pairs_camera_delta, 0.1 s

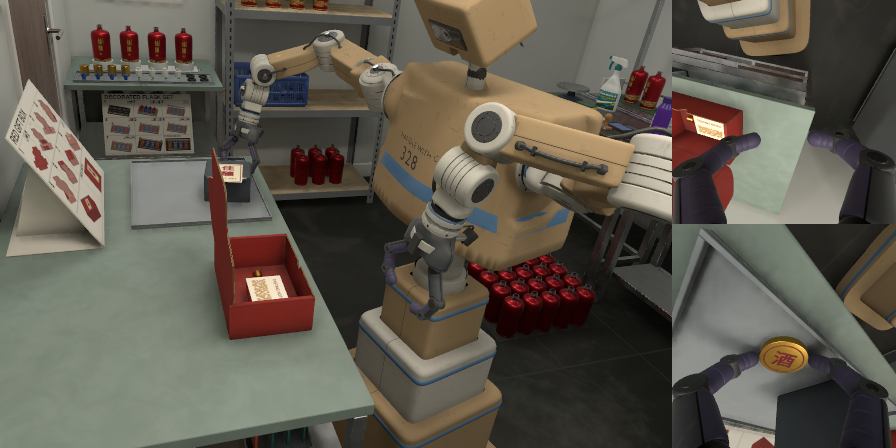R -297 -157 1653, -27 95 18, 86 32 -40, 53, tips 0 -36 137, 0 34 137. L 104 118 897, -32 78 54, 47 62 -62, 48, tips 0 33 130, 0 -32 131. Base. Camera 685, 10 -88 -47

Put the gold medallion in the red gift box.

R: position x=+1 y=+4 z=+2 rotation rx=-0.2 ry=+0.4 rz=-0.6 grip=+3 thumb thumb_x=+0 thumb_y=-1 thumb_z=+0 index index_x=+0 index_y=+0 index_z=+0 | L: position x=+0 y=+0 z=+0 grip=-1 thumb thumb_x=+0 thumb_y=+0 thumb_z=+0 index index_x=+0 index_y=+0 index_z=+0 | base forward=+0 left=+0 turn_left=+0.0
